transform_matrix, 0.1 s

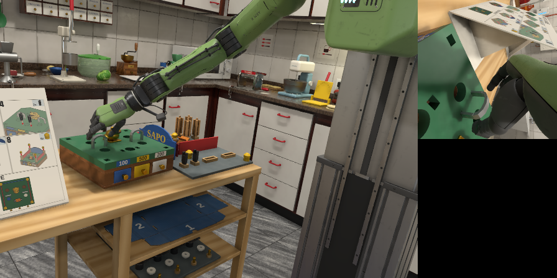R 370 -599 920, 12 -62 -77, 98 20 -1, 39, tips 15 10 124, 15 84 125, 7 43 74, -10 40 65. Base. Camera 729 338 1225, -62 -74 -28, -78 61 12
matrix: -0.159 0.980 0.121 0.370 0.756 0.200 -0.623 -0.599 -0.634 -0.007 -0.773 0.920; gripper: 0.039; thumb: 0.015 0.010 0.124; index: 0.015 0.084 0.125; middle: 0.007 0.043 0.074; ring: -0.010 0.040 0.065
base: 0.000 0.000 0.000

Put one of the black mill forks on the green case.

matrix: -0.216 0.966 0.144 0.370 0.750 0.258 -0.609 -0.566 -0.625 -0.023 -0.780 0.930
